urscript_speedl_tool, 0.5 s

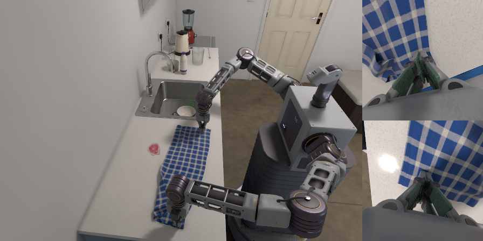R 130 914 1025, 1 100 1, -99 1 13, 0. L -12 914 448, 0 100 0, 94 0 -33, 1. Camera 1844, 0 64 77, 100 0 0

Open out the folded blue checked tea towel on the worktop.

speedl(in_tool([0.001, 0.008, -0.031, 0.00, 0.00, 0.00]), a=5) # right
rq_move(255) # right
speedl(in_tool([-0.003, -0.008, -0.032, 0.00, 0.00, 0.00]), a=5) # left
rq_move(242) # left
